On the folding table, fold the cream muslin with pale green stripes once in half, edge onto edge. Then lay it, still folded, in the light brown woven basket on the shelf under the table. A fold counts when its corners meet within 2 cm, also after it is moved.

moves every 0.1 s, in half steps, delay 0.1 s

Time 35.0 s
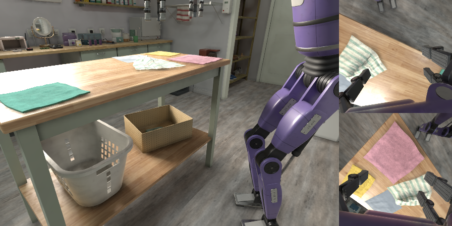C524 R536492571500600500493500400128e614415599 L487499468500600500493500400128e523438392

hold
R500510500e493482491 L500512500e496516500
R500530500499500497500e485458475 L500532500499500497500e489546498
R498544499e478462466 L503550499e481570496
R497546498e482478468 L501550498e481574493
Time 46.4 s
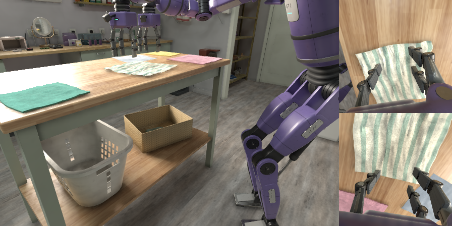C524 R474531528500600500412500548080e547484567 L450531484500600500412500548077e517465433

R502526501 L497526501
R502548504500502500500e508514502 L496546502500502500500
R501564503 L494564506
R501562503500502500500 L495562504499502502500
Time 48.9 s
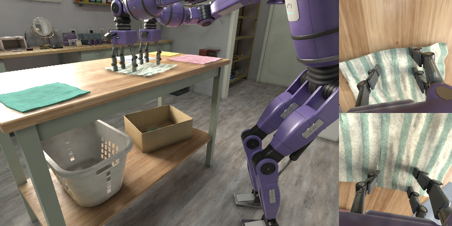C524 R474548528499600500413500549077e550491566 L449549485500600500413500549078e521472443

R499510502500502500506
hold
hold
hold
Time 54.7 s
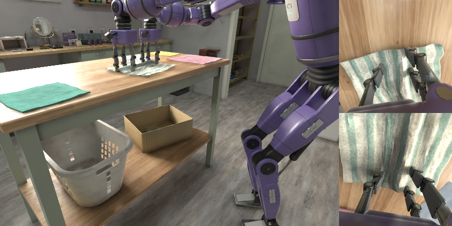C524 R474548528500600500413499549059e550491566 L450548485500600500413500549059e520472441

hold
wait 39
R500510500500500500497 L500510500500500500497
R500508500500500500496 L500510500500500500496
R499508502500500500508 L500510500500500500508
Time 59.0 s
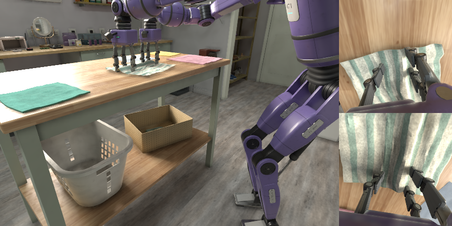C524 R474548528499600500413499549059e550491566 L450548485500600500413500549059e520473441

R499508502
hold
L498510499
hold
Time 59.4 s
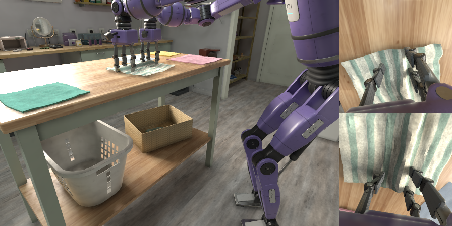C524 R474548528499600500413499549057e550491566 L450548485500600500413500549057e520473440

hold
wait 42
R499506502500500500497 L498510499498500499497
R499508502
L500510500500500500500
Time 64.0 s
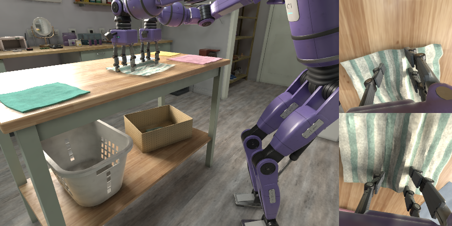C524 R474548528499600500413499549057e550491566 L450548485500600500413500549057e520472442

hold
hold
L498510499
R499508502500500500497 L498510499500500500497
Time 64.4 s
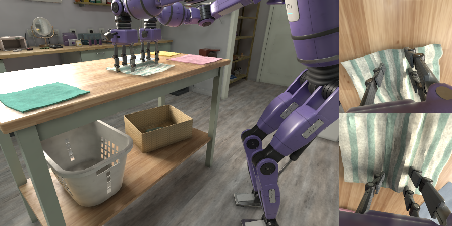C524 R474548528499600500413499549055e550491566 L450548485500600500413500549054e520472441

hold
R500508500500502500497 L498510499500500500497
hold
R499510502500500500497 L500508500500500500497
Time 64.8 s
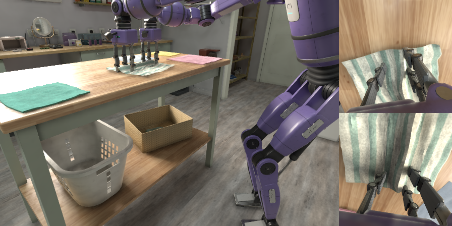C524 R474548528499600500413499550049e550491566 L450548485500600500413500549049e520472441

hold
R499508502501500498497 L498510499500500500497
hold
L500508500
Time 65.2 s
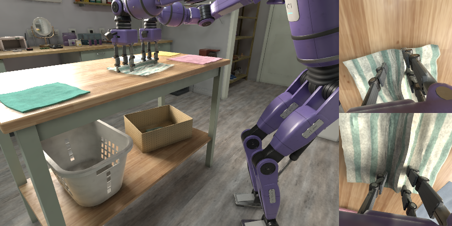C524 R474548528500600500413500549043e549491566 L450548485500600500413500549043e520472441

hold
R500508500500500500497 L498508499501500498497
hold
R499510502500500500497 L500510500500500500497
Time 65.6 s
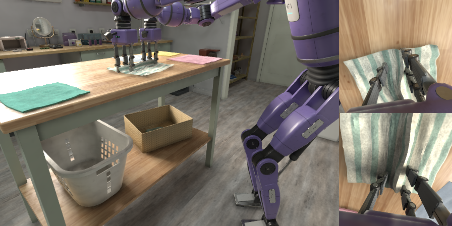C524 R475548528500600501413499549040e550491566 L450548485500600500413500549040e520472441

hold
R500508500500500500497 L501508498498500499497
hold
R499510502500500500497
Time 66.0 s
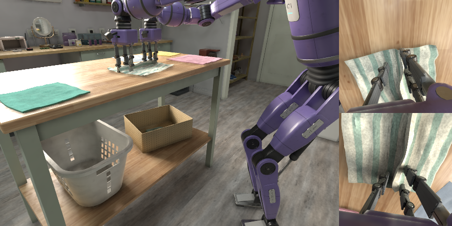C524 R475548528500600501413499549035e550491566 L450548485500600500413500549034e520472441

L501510498
R499508502
hold
hold
hold
hold
hold
R499510502
hold
R499508502
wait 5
R499510502
hold
R499508502 L500512500
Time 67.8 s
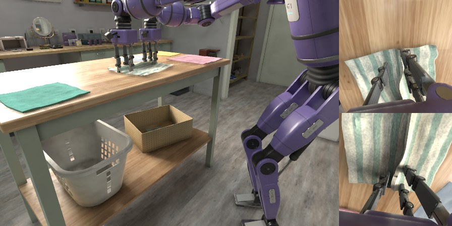C524 R475548528500600500413499549032e550491566 L450548484500600500413500549034e520472440

hold
L501510498
R499510502
hold
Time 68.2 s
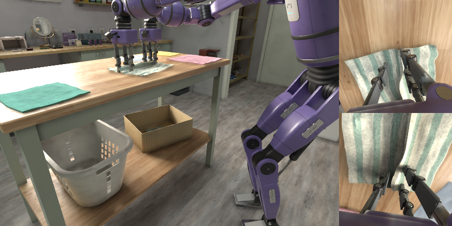C524 R475548528500600500413499549032e550491566 L450548484500600500413500549034e520472440

R499508502
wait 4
R499510502
L500512500
R499508502
hold
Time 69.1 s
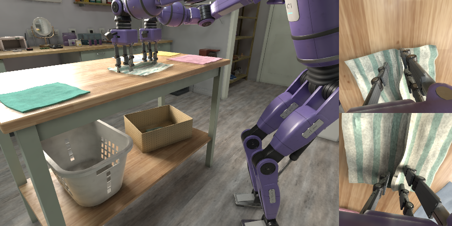C524 R475548528500600500413499549032e550491566 L450548485500600500413500549034e520472441

L501510498
R499510502
hold
R499508502
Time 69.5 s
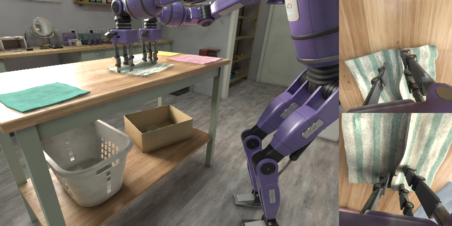C524 R475548528500600500413499549032e550491566 L450548484500600500413500549034e520472440

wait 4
L500512500
hold
R499510502 L501510498
hold
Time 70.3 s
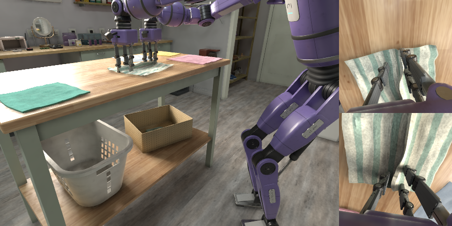C524 R475548528500600500413499549032e550491566 L450548484500600500413500549034e520472440

hold
R499508502
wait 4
L500510500500500500497
hold
R499510502
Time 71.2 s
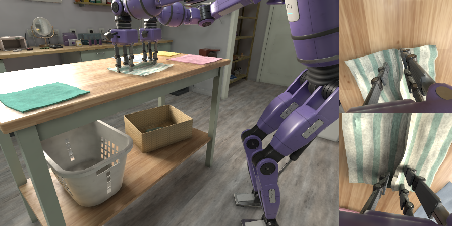C524 R475548528500600500413499549032e550491566 L450548484499600500413500549034e520473440

hold
R499508502
hold
R499508502500500500497 L500510500501500498497
hold
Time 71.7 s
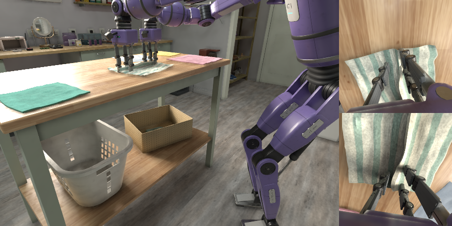C524 R475548528500600500413499549032e550491566 L450548484500600500413500549030e520473440

R499510502
L501510498498500499500
R499508502
L500508500
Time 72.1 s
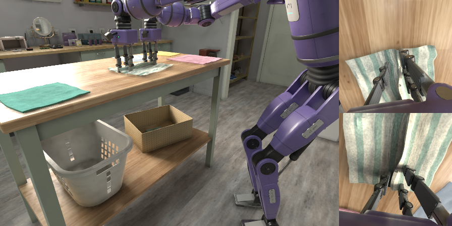C524 R475548528500600500413499549029e550491566 L450548484500600500413500549029e520472440

hold
L501510498
hold
L501508498
R499510502
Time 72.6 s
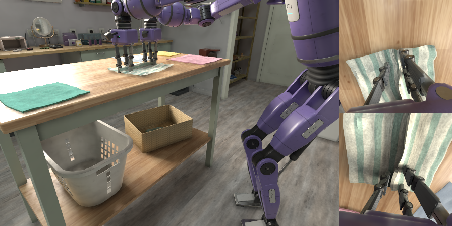C524 R475548528500600500413499549029e550491566 L450548484500600500413500549029e520472440

hold
R499508502 L500510500
hold
hold
L501508498
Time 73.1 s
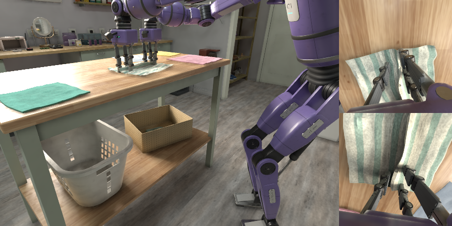C524 R475548528500600500413499549029e550491566 L450548485500600500413500549028e520472441

hold
hold
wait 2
L500510500
hold
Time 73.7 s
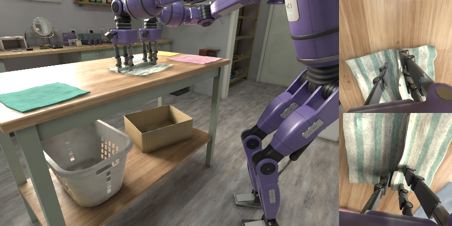C524 R475548528500600500413499549029e550491566 L450548485500600500413500549028e520472441

L501508498
R499510502
hold
R499508502
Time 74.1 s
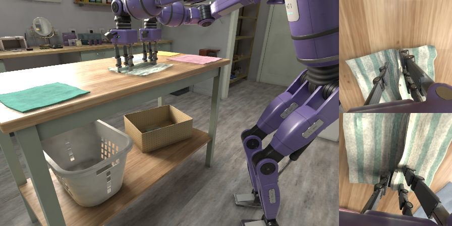C524 R475548528500600500413499549029e550491566 L450548484500600500413500549029e520472440

L500510500
hold
L501508498
hold
hold
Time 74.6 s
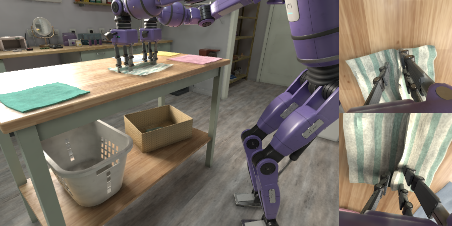C524 R475548528500600500413499549029e550491566 L450548484500600500413500549029e520472440

L500510500
hold
hold
hold
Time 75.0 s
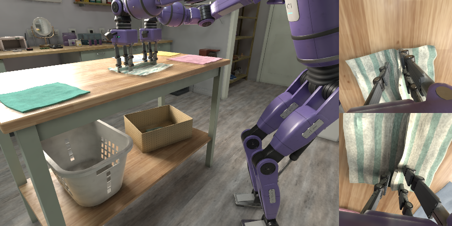C524 R475548528500600500413499549029e550491566 L450548485500600500413500549028e520472441

R499510502
L501508498
R499508502
L500510500
hold
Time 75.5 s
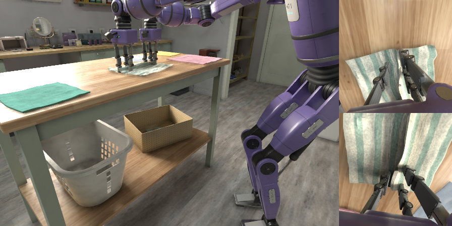C524 R475548528500600500413499549029e550491566 L450548485500600500413500549028e520472441

hold
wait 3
R499510502 L501508498
hold
R499508502
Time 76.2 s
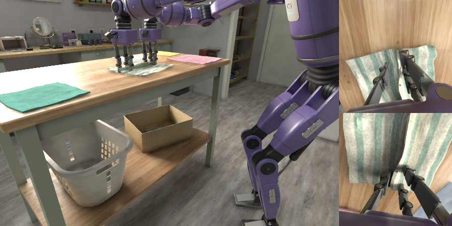C524 R475548528500600500413499549029e550491566 L450548484500600500413500549029e520472440

L500510500
hold
hold
R499508502500500500497 L501510498500500500497
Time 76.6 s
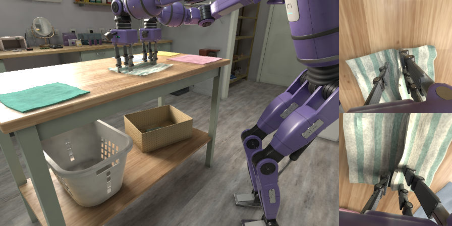C524 R475548528499600500413499549029e550491566 L450548485500600500413500549028e520472441

R499508502500500500508
hold
L500510500499500497496
hold
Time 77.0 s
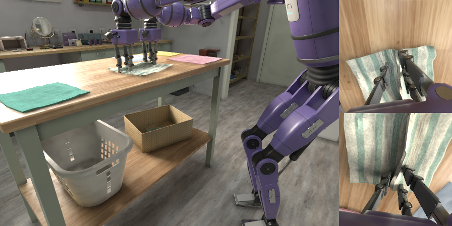C524 R475548528499600500413499549026e550491566 L450548484500600500413500549024e520472441

R499510502 L500508500500500500500
hold
R499508502 L500510500
R499508502 L500510500
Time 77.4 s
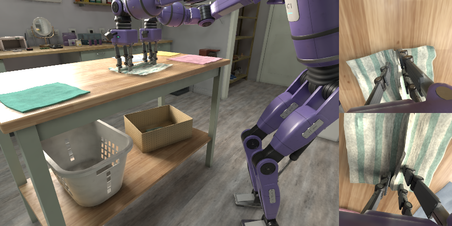C524 R475548528499600500413499549026e550491566 L450548484500600500413500549024e520473440

hold
L500508500
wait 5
L500510500
hold
L500508500
hold
hold
hold
hold
L500510500
hold
L500508500
hold
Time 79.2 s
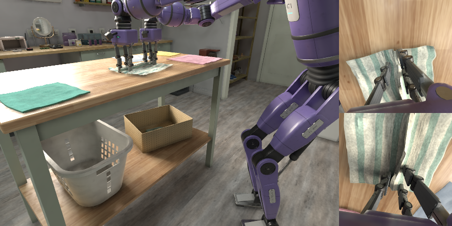C524 R475548528499600500413499549026e550491566 L450548484500600500413500549024e520473440

hold
hold
hold
hold
L500510500
hold
L500508500
hold
hold
hold
hold
hold
L500510500
hold
L500508500
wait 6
L500510500
hold
R499508502500500500497 L500508500
hold
hold
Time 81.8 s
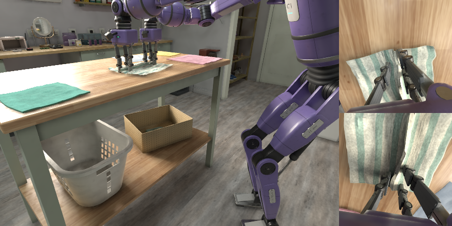C524 R475548528499600500413499549026e550491566 L450548484500600500413500549024e520473440

R499508502500500500496
hold
hold
L500510500500500500497
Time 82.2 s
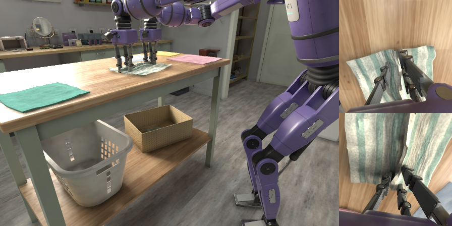C524 R475548528499600500413499549022e550491566 L450548484500600500413500549024e520473440

L501508498500500500496
L501508498501500498508
hold
R499508502 L500510500
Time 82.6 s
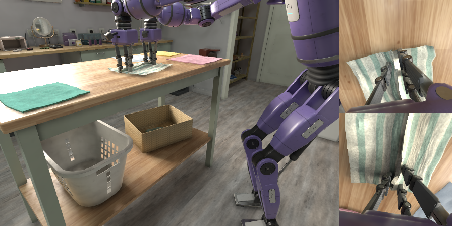C524 R475548528499600500413499549022e550491566 L450548484500600500413500549020e520473439

hold
hold
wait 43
R499508502500500500497 L500510500500500500497
R499508502500500500508
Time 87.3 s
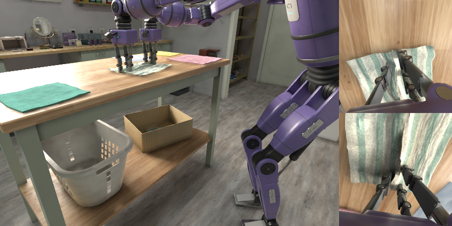C524 R475548528499600500413499549022e550491566 L450548484500600500413500549022e520473439

hold
L500510500501500498496
R499508502501502498497
hold
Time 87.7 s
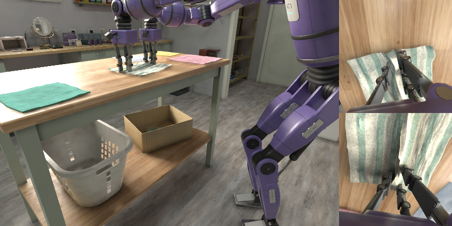C524 R475548528499600500413499549020e550491566 L450548484500600500413500549018e520473440

R500508500500500500500
R500508500500500500508
R499508502498500499497 L500510500498500499497
hold
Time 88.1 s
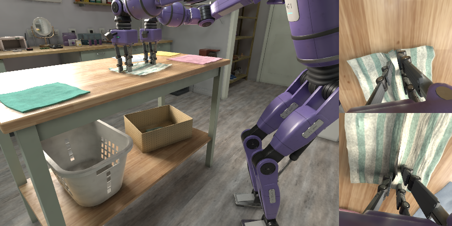C524 R475548528500600500413500549017e550491566 L450548484500600500413500549016e520473440

R499508502500500500500 L503508499
R500508500500500500496
L501508498
hold
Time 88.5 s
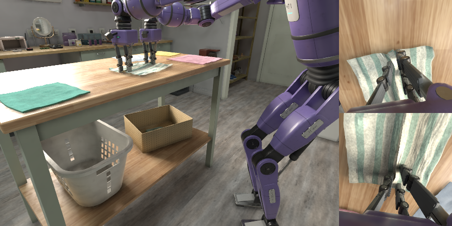C524 R475548528499600500413499549013e550491566 L450548484500600500413500549016e520473440

R502508501 L501510498500500500497
hold
R500510500 L501508498
hold
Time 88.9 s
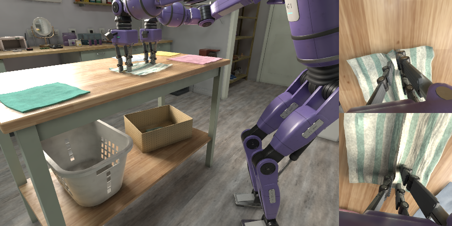C524 R475548528499600500413499549013e550492566 L450548484499600500413499549014e520473439

R500508500500500500493 L501510498499500497493
R502508501500500500493 L501510498499500497493
R502510501500500500493 L502510497501500498494
L501512494
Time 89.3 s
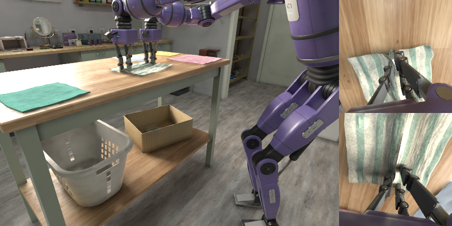C524 R475548528499600500413499549009e550492566 L450547485499600500413500550005e520472440

R500508500499500497495
L500512496498498499500
L500510496
hold
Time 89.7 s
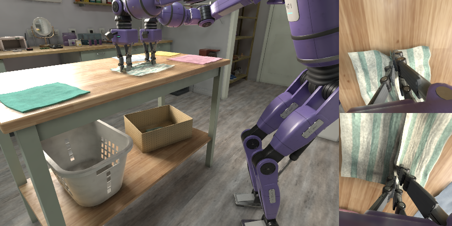C524 R475548528500600500413500549001e550492566 L450547485499600500413499549003e520473439

hold
hold
hold
R500508504 L501508494
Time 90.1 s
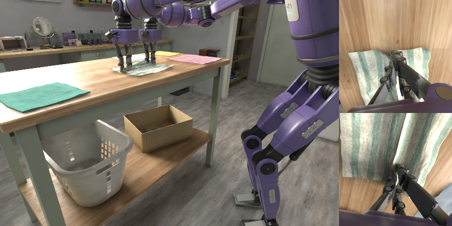C524 R475548527500600500413500549000e550492566 L450547485500600501413499549003e520473439

L501510494498500499500
L499510495
hold
hold
